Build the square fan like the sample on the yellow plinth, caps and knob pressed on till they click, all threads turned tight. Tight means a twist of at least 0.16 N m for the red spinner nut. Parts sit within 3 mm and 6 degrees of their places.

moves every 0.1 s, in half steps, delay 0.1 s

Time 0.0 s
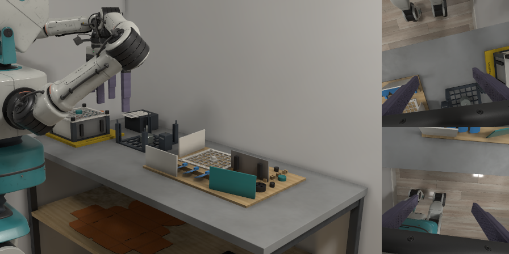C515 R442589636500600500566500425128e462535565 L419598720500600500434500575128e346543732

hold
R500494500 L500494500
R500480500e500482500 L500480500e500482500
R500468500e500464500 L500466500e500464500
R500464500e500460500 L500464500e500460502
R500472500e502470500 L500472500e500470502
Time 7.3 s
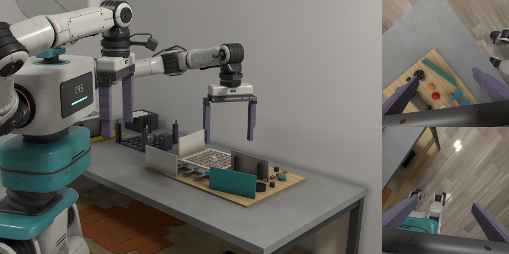C515 R458581548500600500477500403128e411527490 L533615630501600498408500462128e488564689

L512526523502442500500e498524510
L511522520502448500500e499522508
L509520518502456500500e499520506
L507518516502464500500e499514504
L506514513500470500500e499512506
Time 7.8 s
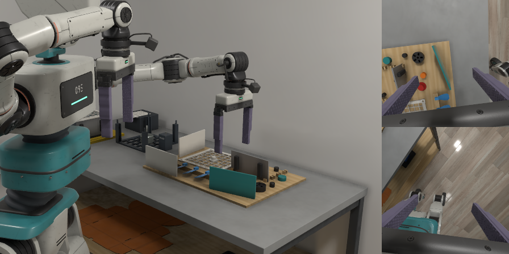C515 R458581548500600500477500403128e411527490 L535621635500600500437500422128e487570691

L504510509500478500500
L501506506502486500500
L502504502
hold
L500500500
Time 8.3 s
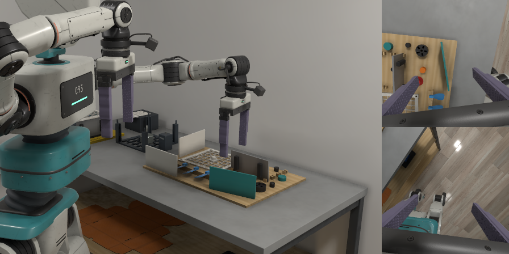C515 R458581548500600500477500403128e411527490 L536623637500600500449500414128e487571691

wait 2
L500500500500500500460
L500500500500500500460
L500500500500500500460
hold
L500500500500500500460
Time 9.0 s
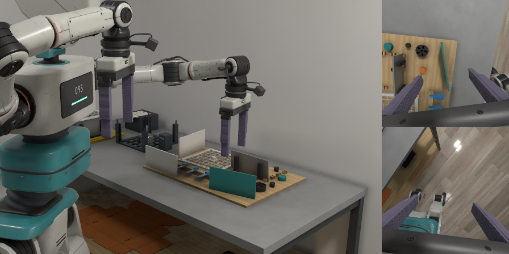C515 R458581548500600500477500403128e411527490 L536623637500600500449500414088e487571692

L500500500500500500460
L500500500500500500460
L500500500500500500460
L500500500500500500460
L500500500500500500476
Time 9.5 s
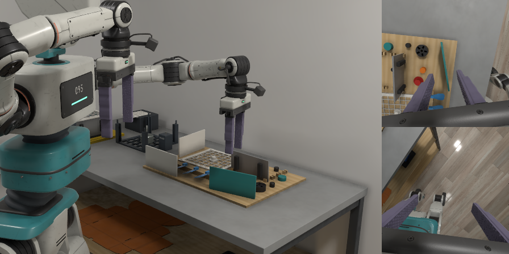C515 R458581548500600500477500403128e411527490 L536623637500600500449500414048e487571692

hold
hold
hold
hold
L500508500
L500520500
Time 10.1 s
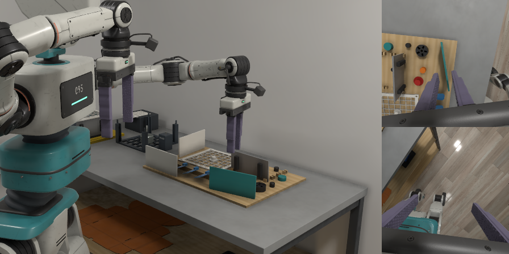C515 R458581548500600500477500403128e411527490 L536624637500600500449500414030e487571692

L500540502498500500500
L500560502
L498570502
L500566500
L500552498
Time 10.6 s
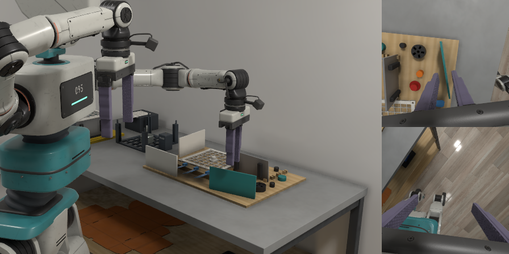C515 R458581548500600500477500403128e411527490 L536638637500600500449500414030e486578693

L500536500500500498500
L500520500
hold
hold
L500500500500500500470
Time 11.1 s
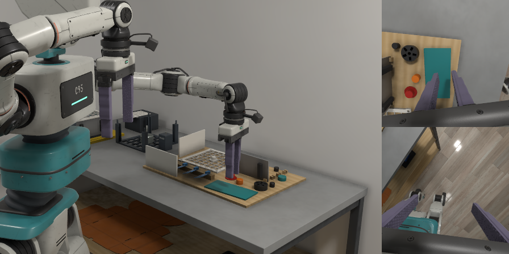C515 R458581548500600500477500403128e411527490 L536645637501600500449500414030e486580694

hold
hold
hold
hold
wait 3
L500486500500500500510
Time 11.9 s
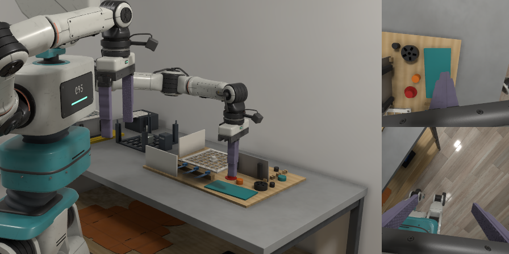C515 R458581548500600500477500403128e411527490 L536645637501600500449500414000e486580694

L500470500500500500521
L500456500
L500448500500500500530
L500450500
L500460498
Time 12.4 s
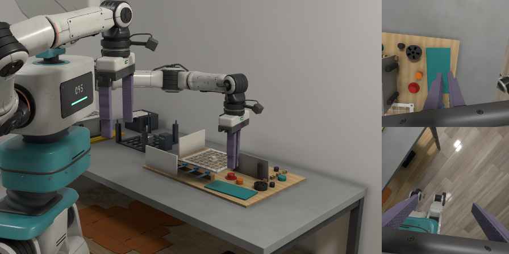C515 R458581548500600500477500403128e411527490 L536634637501600500449500414030e486576693

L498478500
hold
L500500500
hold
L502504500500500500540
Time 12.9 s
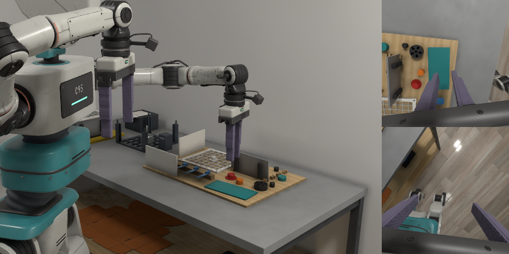C515 R458581548500600500477500403128e411527490 L536630637501600500449500414030e487574693

L503520505500504500540
L506540511500510500540
L511562518500514500540
L512576521500516500540
L511570518500516500540
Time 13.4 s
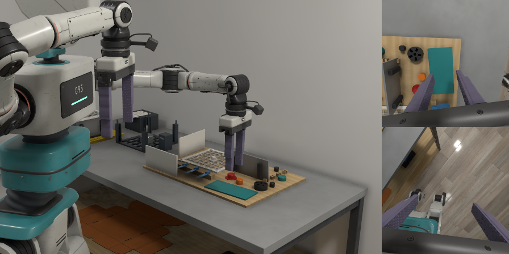C515 R458581548500600500477500403128e411527490 L538643641500600500441500419070e486580694

L508550514500512500526
L505524507
L502506502
hold
L500500500
hold
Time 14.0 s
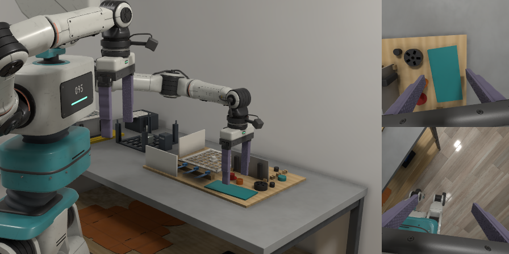C515 R458581548500600500477500403128e411527490 L539650643500600500437500422096e485582695

hold
L500514498
L503526496
L502532498
L502530498
L500526498
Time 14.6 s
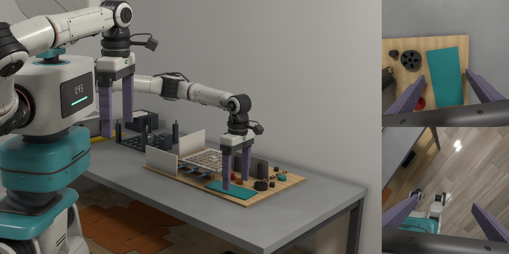C515 R458581548500600500477500403128e411527490 L540656642500600500437500422096e485585694

L500522500
L500518500
L500516500
hold
hold
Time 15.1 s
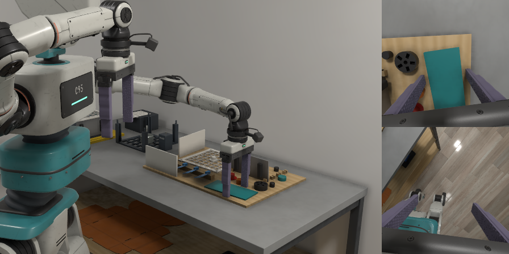C515 R458581548500600500477500403128e411527490 L540661642500600500437500422096e485587693

L500500500500500500460
L500500500500500500460
L500500500500500500460
hold
L500502500500500500460
L500502500500500500490
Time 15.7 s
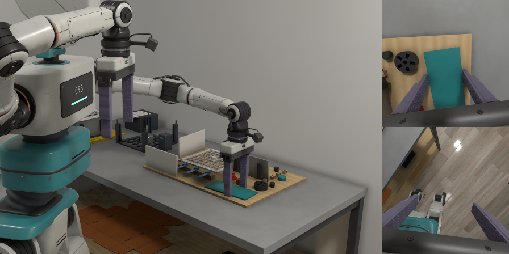C515 R458581548500600500477500403128e411527490 L540661642500600500437500422078e485587693

L500500500500500500490
L500502500500500500490
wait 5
L500490500
L500478500
L502464500
L500452500
L500436498
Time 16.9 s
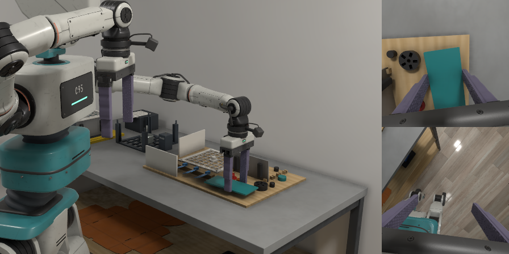C515 R458581548500600500477500403128e411527490 L540653642500600500437500422078e485584694

L500426500
L500422500
L500424500
L500440500
L500460500
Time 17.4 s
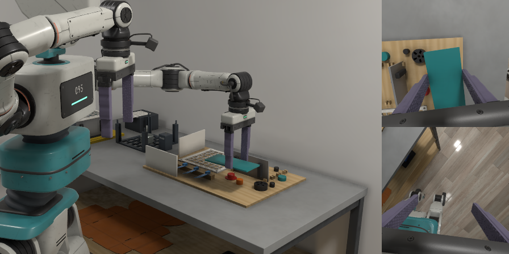C515 R458581548500600500477500403128e411527490 L540634642501600500437500422078e486576694

L500480500
hold
hold
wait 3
R502502502502502500500
R502504509506506503500
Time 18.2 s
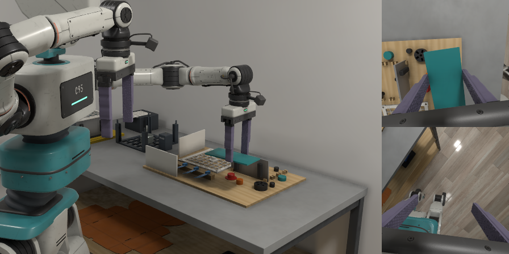C515 R458581548500600500477500403128e412527490 L540631642500600500437500422078e486575694

R503508517511510508500
R507512528516516511500e523516498
R510516536519522516500e529524495
R512518543525528521500e533530496
R515520552528534525500e536536494
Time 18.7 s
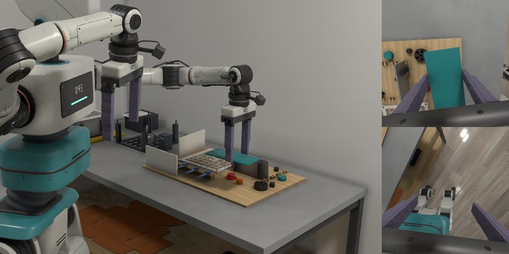C515 R460584555490598515462510408128e418532490 L540631642500600500437500422078e486575694

R520520557531540530500e538544495
R525518562532546534500e540552495
R531516563533550541500e540558495
R536516561534552549500e538564495
R544518559533556555500e537572497
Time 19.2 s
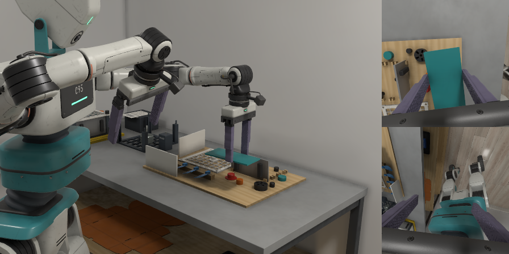C515 R466589572473582550423513437128e429546489 L540631642500600500437500422078e486575694

R553518552532558559500e533578498
R561520546531558565500e525580498
R566526537530558569500e520588500
R572532527527558572500e514590501
R576542518525554574500e506588503
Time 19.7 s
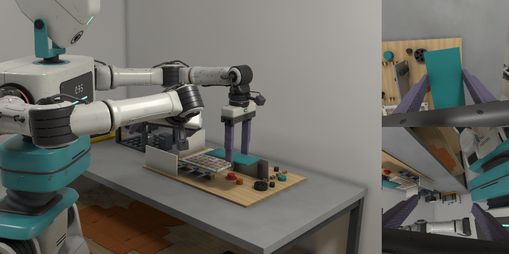C515 R483595584472543586406469486128e436569489 L540631642500600500437500422078e486575694

R576550508523550573500e505580507
R573558499523548573500e495578505
R569566492522544571500e489578506
R562570485521540565500e488570508
R552572481517536560500e483560505
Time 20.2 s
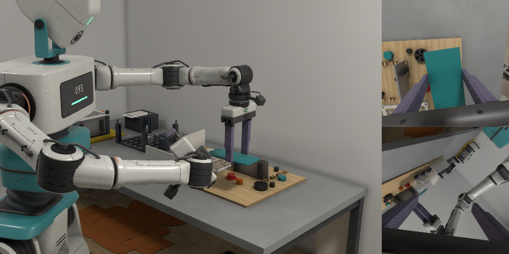C515 R503611585496510599449415507128e436591492 L540631642500600500437500422078e486575694

R542570479515532554500e483556505
R534564480514526545500
R526556480512522537500
R519544485509516528500
R512532488505510519500
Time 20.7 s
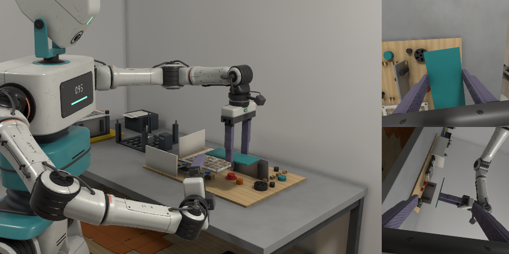C515 R513628579520500598493400502128e432602493 L540631642500600500437500422078e486575694

R505516495502506511500
R502506498
hold
hold
R500498500500500500460 L492500488500512500500
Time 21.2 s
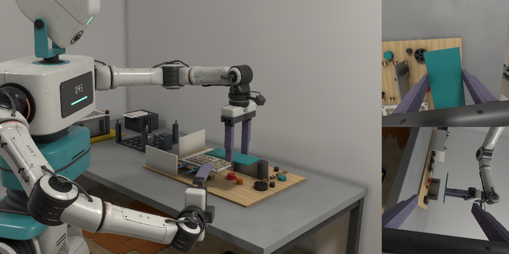C515 R514632578523500597500400500128e431603494 L540631642500600500437500422078e486575694

R500498500500500500460 L485500473500526500500
R498500500500500500460 L476500455500540500500
L468502441500552500500
L465502437500558500500
R500500500500500500460 L465500435500560502500
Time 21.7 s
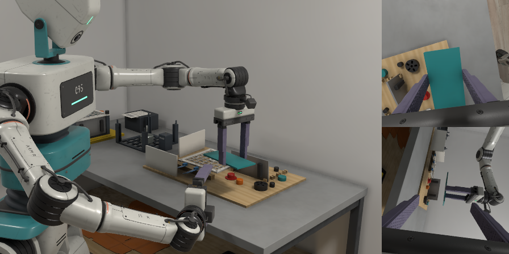C515 R514632578523500597500400500101e431603493 L534632631501600500414500449078e488575689

R500500500500500500460 L465500435500560502500
R500500500500500500460 L465500437500558500500
R500500500500500500460 L465500437498558500500
R500500500500500500460 L466500439498556500500
R500500500500500500472 L474502451500544500500
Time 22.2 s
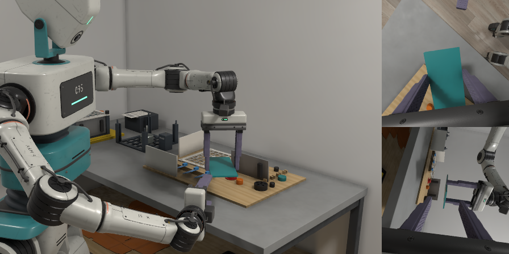C515 R514632578523500597500400500048e431603493 L524632613500600499400500503078e490575679

L482502466500530500500
L491500484500516502500
hold
L500500500500500500500
hold
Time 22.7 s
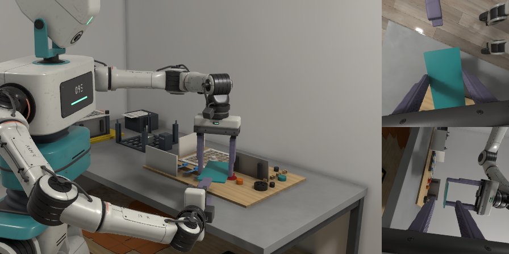C515 R514632578523500597500400500030e431603493 L521632607499600500403499523078e491575675

hold
hold
R505498515
R508498532
R510498545
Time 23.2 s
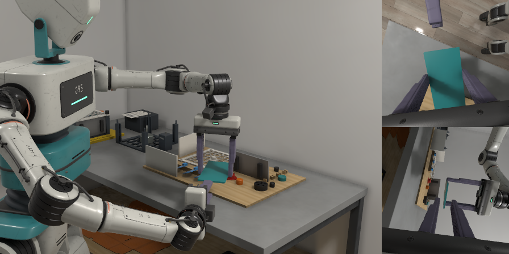C515 R515631581523500597500400500026e433604495 L521632607500600500403500523078e491575675

R511498549500498500500
R509498542
R507500530
R506500523
R506500521
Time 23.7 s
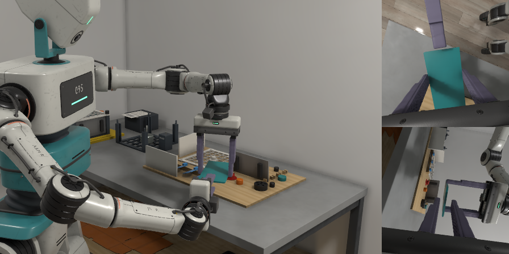C515 R517631592522500597500400500026e437605500 L521632607500600500403500523078e491575675

R504500521
R503500519
R502500511
hold
hold
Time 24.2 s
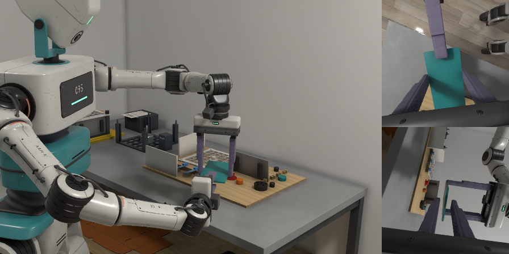C515 R518631595523500597500400500026e438605501 L521632607500600500403500523078e491575675

R500500500500500500474
hold
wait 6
L500500500500500500514
hold
hold
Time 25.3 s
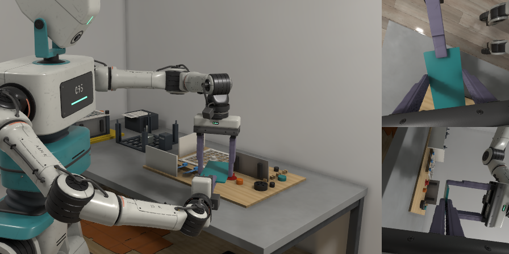C515 R518631595523500597500400500004e438605501 L521632607500600500403500523078e491575675

hold
hold
hold
L500490500
L500474500
L500452500
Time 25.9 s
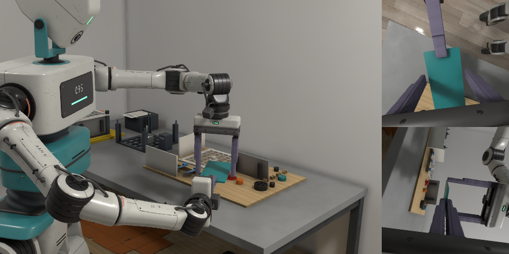C515 R518631595522500597500400500004e438605501 L521630607500600500403500523092e491574675

L500432500
L500430500e499458496
L500444500e496454499
L500466500e499468496
Le498482500
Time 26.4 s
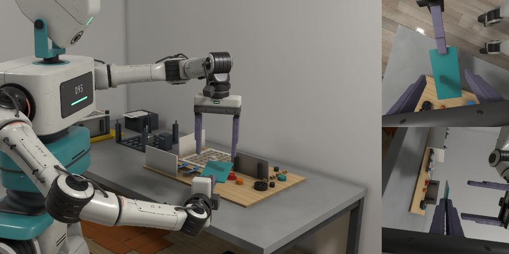C515 R518631596522500597500400500004e438605501 L521615607500600499403500523092e491564674

L500498500
hold
hold
R500500498502500513500
R500500498505500527500
